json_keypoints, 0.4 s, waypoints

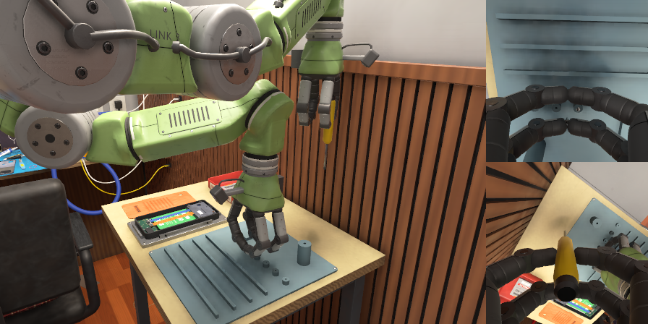R 627 -88 1061, 0 0 -100, -89 -46 0, 11, tips 19 -14 130, 18 13 131, -18 6 130, -18 -6 130. L 485 -76 857, -7 0 -100, 14 99 0, 0, tips 18 7 130, 18 -6 130, -18 -7 131, -18 8 131. Base. Camera 116 -478 1218, 61 72 -34, 76 -65 0
{"right": {"points": [627.2, -87.7, 1181.1, 640.6, -80.5, 1061.1, 613.1, -94.8, 1061.2], "thumb": [18.8, -14.3, 130.4], "index": [18.4, 12.7, 130.9], "middle": [-18.4, 6.0, 129.7], "ring": [-18.4, -5.6, 129.7]}, "left": {"points": [492.6, -76.4, 976.2, 485.9, -66.0, 856.5, 483.2, -85.8, 856.5], "thumb": [18.2, 7.1, 129.9], "index": [18.4, -6.1, 130.1], "middle": [-18.4, -7.4, 130.6], "ring": [-18.4, 8.5, 130.8]}, "base": [0.0, 0.0, 0.000]}

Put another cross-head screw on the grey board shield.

{"right": {"points": [627.3, -86.1, 1181.3, 636.0, -81.7, 1061.3, 618.2, -90.9, 1061.3], "thumb": [18.2, -5.8, 126.3], "index": [25.4, -1.3, 122.9], "middle": [-18.4, -5.4, 122.2], "ring": [-18.4, 5.8, 122.2]}, "left": {"points": [515.0, 67.6, 977.9, 508.0, 78.6, 858.2, 505.3, 58.8, 858.2], "thumb": [18.2, 6.2, 129.1], "index": [18.4, -4.9, 129.1], "middle": [-18.4, -5.1, 129.0], "ring": [-18.4, 5.8, 129.1]}, "base": [-0.1, 0.0, 0.000]}
